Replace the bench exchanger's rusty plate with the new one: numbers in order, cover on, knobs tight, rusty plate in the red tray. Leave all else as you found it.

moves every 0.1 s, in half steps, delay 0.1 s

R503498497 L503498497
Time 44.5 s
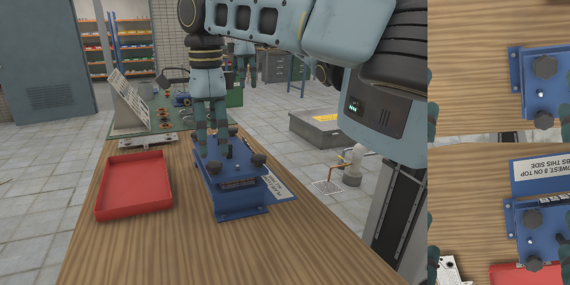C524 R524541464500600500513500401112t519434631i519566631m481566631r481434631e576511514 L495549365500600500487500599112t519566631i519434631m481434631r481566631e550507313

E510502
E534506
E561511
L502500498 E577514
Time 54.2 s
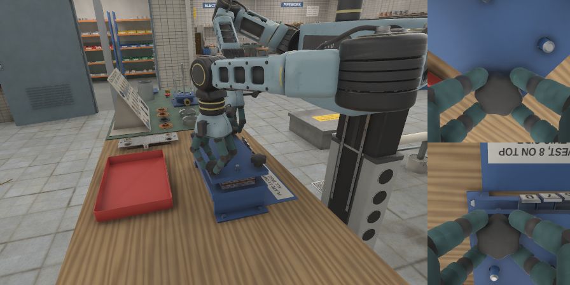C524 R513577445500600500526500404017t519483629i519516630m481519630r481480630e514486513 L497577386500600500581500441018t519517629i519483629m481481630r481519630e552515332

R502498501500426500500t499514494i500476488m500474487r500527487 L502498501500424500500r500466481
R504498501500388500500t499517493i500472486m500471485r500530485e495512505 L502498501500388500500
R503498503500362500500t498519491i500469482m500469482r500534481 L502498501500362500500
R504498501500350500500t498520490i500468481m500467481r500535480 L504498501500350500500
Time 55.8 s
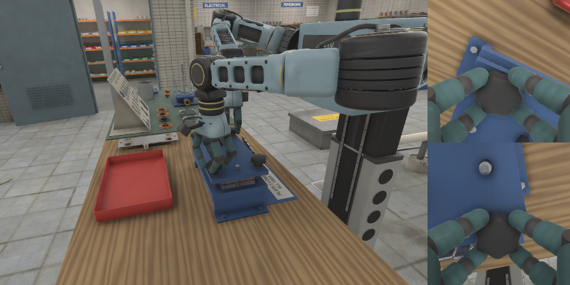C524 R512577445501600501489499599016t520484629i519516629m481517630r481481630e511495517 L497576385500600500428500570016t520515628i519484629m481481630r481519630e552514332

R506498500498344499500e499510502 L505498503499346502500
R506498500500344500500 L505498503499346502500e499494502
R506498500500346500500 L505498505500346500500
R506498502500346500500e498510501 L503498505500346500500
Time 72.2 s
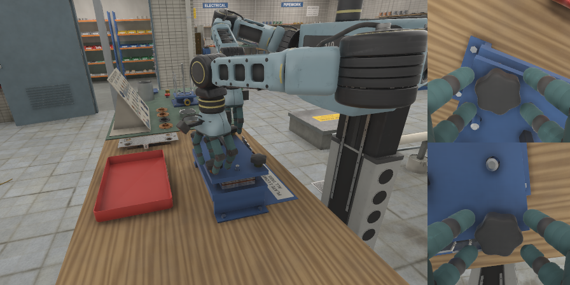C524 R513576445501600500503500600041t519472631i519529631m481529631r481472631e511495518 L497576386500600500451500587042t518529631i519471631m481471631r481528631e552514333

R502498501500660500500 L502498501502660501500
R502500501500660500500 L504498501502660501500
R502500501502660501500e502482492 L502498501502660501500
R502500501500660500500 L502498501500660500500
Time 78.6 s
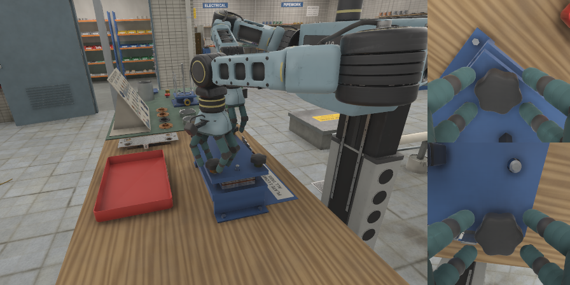C524 R513575445501600500470501595041t519471631i519529631m481528631r481471631e511497518 L497575386500600500424500565036t518526631i519474631m481473631r481526631e552514333

R502500501500648500500 L502498499500514500500t500497499i500505499m500505499r500494499
R502500501500640500500t500506500i500494500m500495500r500505500e503484495 L504498501500488500500t500491495i500517493m500515494r500485493
R504500501500600500500t500512500i500488500m500489500r500511500 L504498501500444500500t500484492i500527487m500524489r500476488
R502498499500552500500i500488500m500489500r500511500 L504496501500402500500
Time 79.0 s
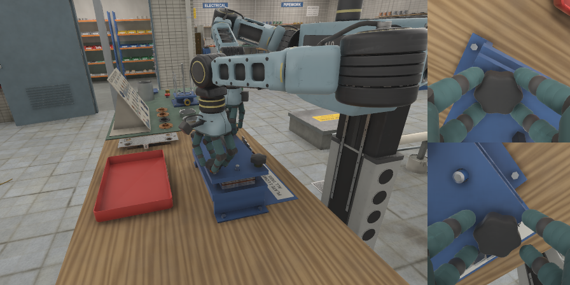C524 R513575445501600500548500588036t519474631i519526631m481526631r481473631e512494518 L497576386500600500431500572023t519520630i519480631m481481630r481518630e552514333

R502498501500514500500t500502499i500495498m500496499r500504499 L504494501500370500500i500524489m500521491
R504498501500488500500t500508496i500486494m500488495r500512495 L504494501500354500500t500483493i500527486m500524488r500475487e497492503
R504498501500446500500t500515493i500476488m500478490r500521490 L504494501500350500500t500481492i500531484m500527486r500472485
R504496501500406500500t500516494i500475489m500477490r500523490 L504492501499348502500t499479490i500534481m500530483r500468482
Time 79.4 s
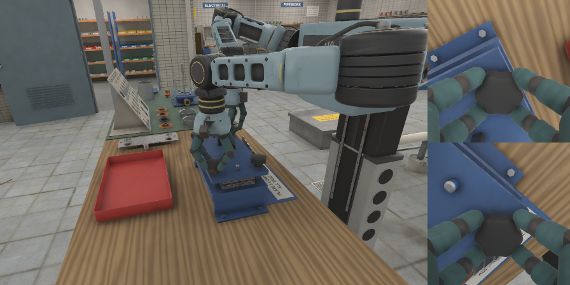C524 R513576445501600500556500583023t519480630i519519630m481519630r481481630e512493517 L497576386500600500401500511021t519519629i519481630m481483629r481517630e552514332

R504496501499376502500m500479491 L504492501500348500500
R504494501499362502500t499515494i500475489m500478490r500523490 L504492501500346500500
R504494501499356502500t499517492i500472485m500475487r500526487e498512499 L504492501500346500500
R504494501500354500500t499520491i500469483m500471485r500529485 L504490501498346499500e499492502
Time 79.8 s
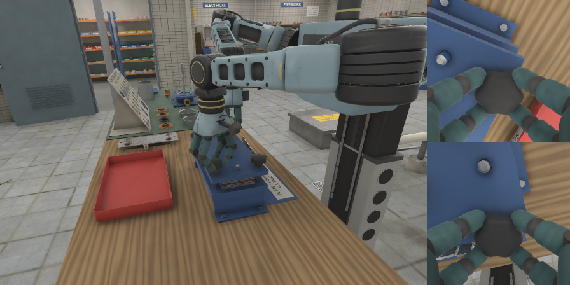C524 R513576445501600500493500600020t519482629i519518630m481517629r481482629e511495518 L497576386500600500426500433021t519518629i519482630m481483629r481517630e552513332

R504494501500354500500i500467481m500470483r500531483 L506490502498348499500e499490502
R504492501498354499500 L506490502500354500500e497492503
R504492501498354499500 L506490502500394500500e497494503
R504492499498354499500 L504494501500440500500
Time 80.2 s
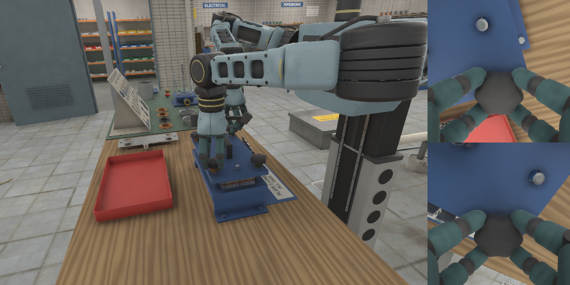C524 R513576445501600500423500563020t519482629i519518630m481517629r481483629e511497518 L497574386500600500500500400020t519518629i519482630m481483629r481517630e552512332

R504492499500354500500 L502500499
R504492499500352500500e498508499 Lt499482493i500530484m500527486r500472485
R504490499500352500500e499506502 Lt499487495i500523489m500519491r500479490
R506490500500360500500e500502506
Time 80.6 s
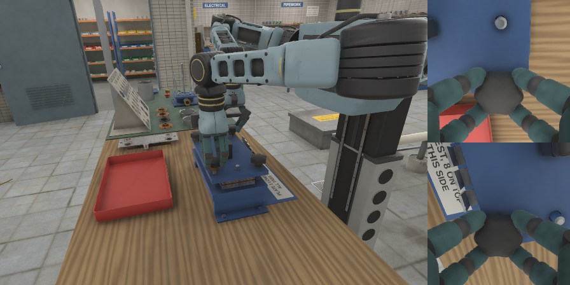C524 R513575445500600501401500487020t519482629i519518630m481517629r481483629e510499518 L497574386500600500517500401021t519518629i519482630m481483629r481517630e552512333

R506490500498400499500
R504494501500444500500
R502500501500476500500
Rt499518493i500471485m500473486r500527486
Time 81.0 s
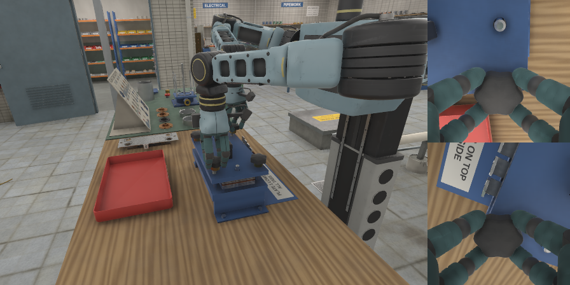C524 R513574445500600500421500438019t519482629i519518630m481517629r481483629e511499519 L497574386500600500517500401021t519519629i519481630m481483629r481517630e552512333

Rt499513495i500478490m500480491r500520491
hold
hold
hold
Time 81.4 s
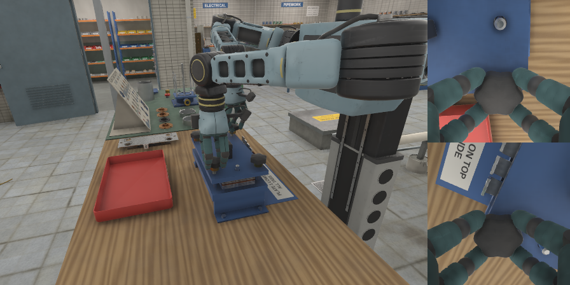C524 R513574445500600500423500437020t519482629i519518630m481517629r481482629e510499519 L497575386500600500517500401021t519519629i519481630m481483629r481517630e552512333

R500480506500508500500 L507478496500506500500
R495464517500520500500 L514462487500518500500
R488464546500552500500 L537462462500550500500
R480476575500586500500 L560476435500586500500
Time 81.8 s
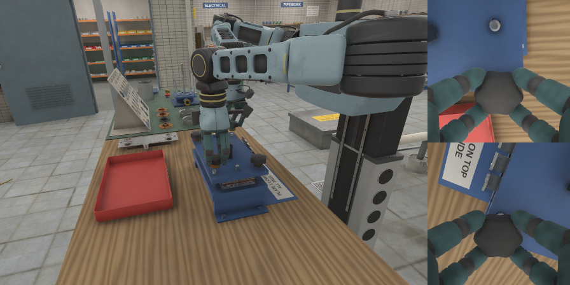C524 R512571447500600500419500442020t519482629i519518630m481517629r481482629e511498520 L498571384500600500511500401021t519519629i519481630m481483629r481517630e553511332

R475488597500614500500 L578488415500614500500t500485495i501526488m501522490r501477489
R470496608500628500500t499515494i500474487m500476488r500524488e564518597 L585496404500628500500t500483493i501529485m501525487r501473486
R470506608502634501500t499518493i500470485m500473486r500528486 L585504404500634500500t499480491i501532482m501529484r501470483
R472516600502636501500t500520491i500467482m500470483r500531483 L579516411501636498500i501534481m501530483r501469482
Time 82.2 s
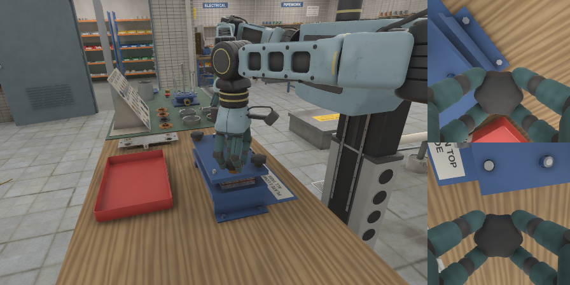C524 R508569462500600500400500499020t519482629i519518630m481517629r481482629e519500534 L510569371499600500452500412021t519518629i519481630m481483629r481517630e565511322

R476532585502638501500 L567532426499638498500t499480491r501469482e587516461
R483550566502638501500 L552550441498638499500m501530483r501469482e567518474
R488572546502638501500 L537572460498638499500e541520486
R493590527502638501500 L523588475500638500500e520522493
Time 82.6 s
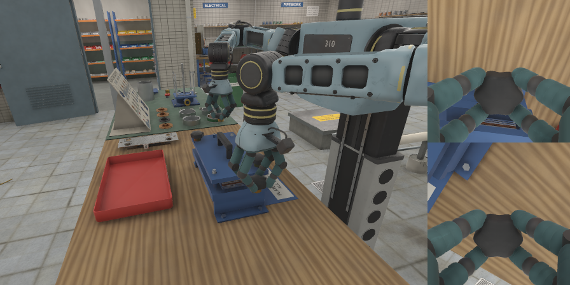C524 R504575475500600500427500568019t520482629i519518630m481517629r481482629e528505545 L520575359500600501405500470020t519518629i519481630m481483629r481517630e580514314

R498602514502636501500 L513602489500638500500
R500606506499634502500 L505606495500634500500
R501602502499624502500 L504602499500626500500
R503594503499608502500 L504594501499610502500
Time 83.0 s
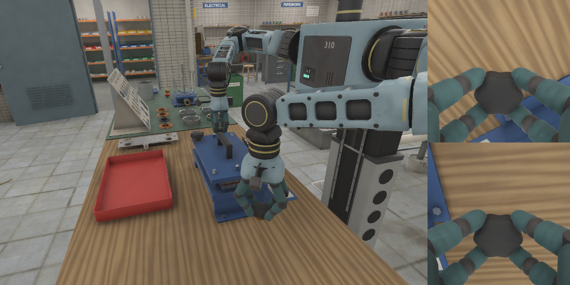C524 R503591477500600500494500600019t520482629i519518630m481517629r481482629e527511546 L521591357501600500410501543020t519518629i519481630m481483629r481517630e582518314

R504578501499576502500 L504578501499576502500
R504560501e486528490 L504560501499542502500
R504538501500518500500e491520494 L504538501
Rt499515494i501475487m501477488r501524488e495512497 Lt499485494i501527487m501523489r501476488
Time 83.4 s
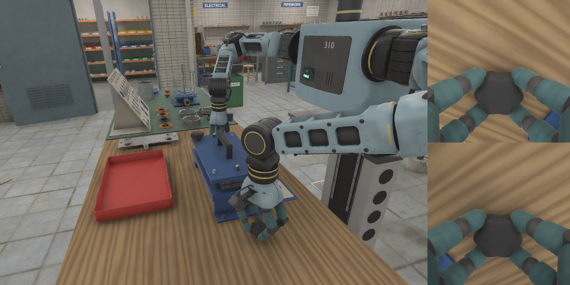C524 R503604477500600500534500594019t520482629i519518630m481517629r481482629e524515543 L522604357501600500435500576020t519518629i519481630m481483629r481517630e580522315

R502506501t500505498i500491497m500492497r500509497 Lt500495498i500510497m500508497r500491497
Rt500499500i500501500m500501500r500499500 Lt500501500i500499500m500499500r500501500
Rt500497500i500503500m500503500r500497500 Lt500503500i500497500m500497500r500503500
Rt500495500i500504500m500504500r500495500 Lt500505500i500495500m500495500r500504500
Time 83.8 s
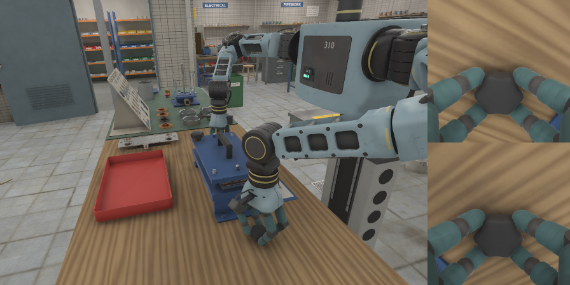C524 R503605477500600500536500593023t520481629i519520630m481519629r481481630e524517543 L522605357500600500436500577024t519520629i519480630m481482630r481518630e579523315

Rt499490501i500510500m500510501r500490501 Lt499510501i500491500m500490501r500511500
Rt499489501i500511500m500512501r500489501 Lt499511501i500490500m500488501r500512500
Rt499493501i500508500m500509501r500493501 Lt499506501i500494500m500492501r500509501
Rt499498501i500503501m500504501 Lr500503501
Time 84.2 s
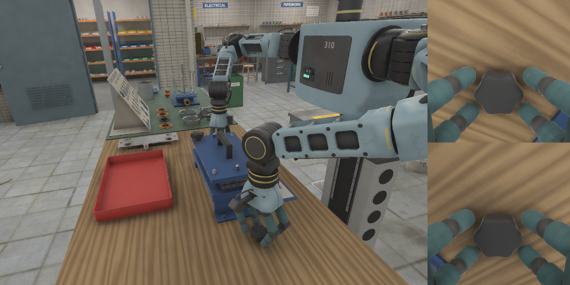C524 R503605477500600500535500594042t519470630i519529630m481528630r481472630e524517543 L522605357500600500436500577043t519530630i519471630m481472630r481528630e579523315

Lt500499501i500500501
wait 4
R502478501500512500500 L502478501500514500500
R502454501500528500500 L502454501500532500500
R502416501499556502500 L502420501500562500500
